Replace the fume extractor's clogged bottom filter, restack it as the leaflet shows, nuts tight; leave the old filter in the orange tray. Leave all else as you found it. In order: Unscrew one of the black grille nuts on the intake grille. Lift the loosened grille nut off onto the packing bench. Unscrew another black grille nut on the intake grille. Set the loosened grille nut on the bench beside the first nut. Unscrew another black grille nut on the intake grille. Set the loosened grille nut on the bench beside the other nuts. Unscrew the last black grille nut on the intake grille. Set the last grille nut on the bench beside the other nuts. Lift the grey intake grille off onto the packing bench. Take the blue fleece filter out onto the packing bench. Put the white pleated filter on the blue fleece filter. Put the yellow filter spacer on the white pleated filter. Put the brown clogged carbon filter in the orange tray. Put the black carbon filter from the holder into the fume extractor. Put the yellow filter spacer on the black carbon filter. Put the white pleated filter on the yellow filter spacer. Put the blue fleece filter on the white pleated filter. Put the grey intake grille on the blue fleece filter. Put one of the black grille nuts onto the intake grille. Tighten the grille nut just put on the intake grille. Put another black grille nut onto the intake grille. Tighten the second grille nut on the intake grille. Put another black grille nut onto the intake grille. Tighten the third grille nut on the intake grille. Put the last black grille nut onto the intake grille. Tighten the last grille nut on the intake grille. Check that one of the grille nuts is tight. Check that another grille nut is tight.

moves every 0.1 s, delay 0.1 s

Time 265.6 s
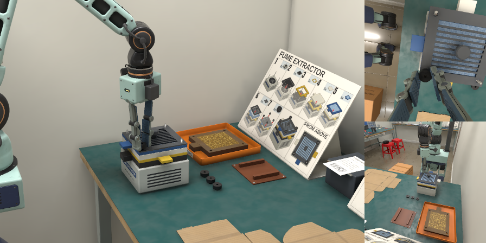C523 R473664606500600500574500567024e405542588

R500499501501554500500
R500499501500554500500
R500499501500555500500
R500499501500555500500e496502512
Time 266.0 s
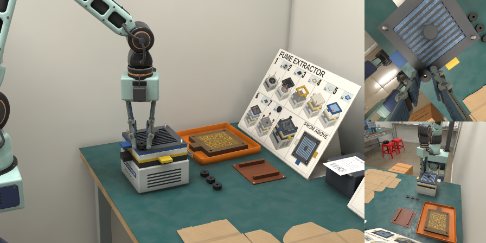C523 R473664606500600500599500489024e404542591

R500499501500554500500
R500499501501555501500
R500499501501552500500
R500499501500532500500
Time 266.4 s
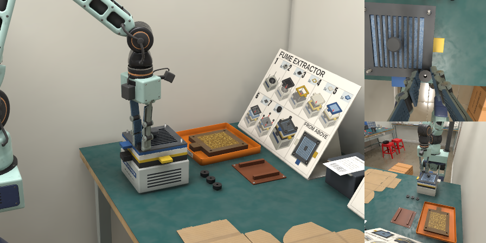C523 R473664606500600500559500420024e402543596

R500499502500511500500
hold
R500499501500500500500
hold
R500500500
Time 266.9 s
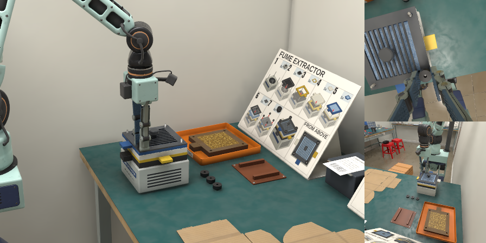C523 R473664606500600500543500410024e402543597

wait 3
R500500501500476500511
R500499501500453500500
R500499501500445500500
R500500500500445500500
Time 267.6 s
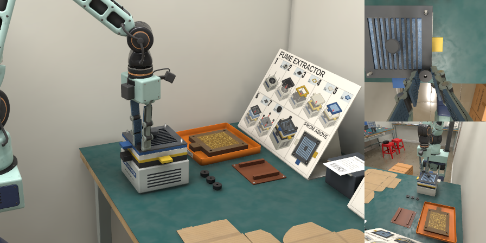C523 R473664606500600500571500430030e402543595

R500500500500446500500
R500500500500445499500
R500500500500445499500
R500500499500445500500
